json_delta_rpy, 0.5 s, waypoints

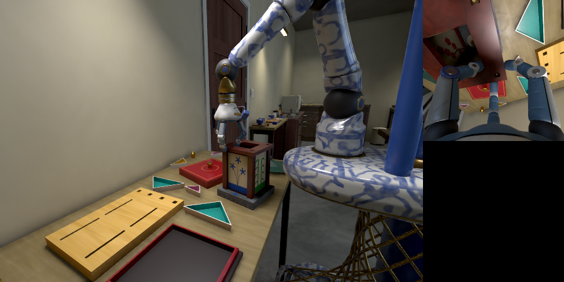R 399 181 194, 0 -1 -100, 85 52 0, 42, tips 0 -27 146, 26 15 146, -25 16 146. Base. Camera 126 775 364, 48 -84 -23, -87 -49 -3

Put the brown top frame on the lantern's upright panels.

{"arm": {"position": {"x": 0.2, "y": 0.1, "z": -2.0}, "rotation": {"roll": 0.0, "pitch": -0.1, "yaw": 0.0}, "grip": 0.39, "thumb": {"thumb_x": 0.0, "thumb_y": -8.2, "thumb_z": -0.2}, "index": {"index_x": 5.7, "index_y": 3.3, "index_z": 0.0}, "middle": {"middle_x": -5.6, "middle_y": 3.2, "middle_z": 0.0}}, "base": {"forward": 0.1, "left": 0.0, "turn_left": 0.0}}
